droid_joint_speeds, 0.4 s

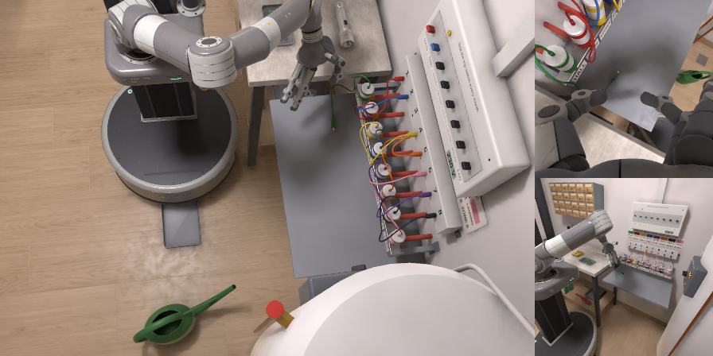R joints -30 58 77 116 115 -99 60, 221 539 169, 51 23 -83, 44 -90 2, 53, tips 0 -39 162, 30 125 157, 0 37 164, -30 124 157. Torso joints 736. Base. Camera 955 191 1597, -30 9 -95, 11 99 6

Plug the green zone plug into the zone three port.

[0.03, 0.27, -0.17, -0.20, -0.13, 0.13, -0.07, 0.65, 0.000, 0.000, 0.000, 0.000, 0.000, 0.000, 0.000, 0.000, 0.000, 0.000, 0.000, 0.000, 0.000, 0.000, 0.000, 0.000]
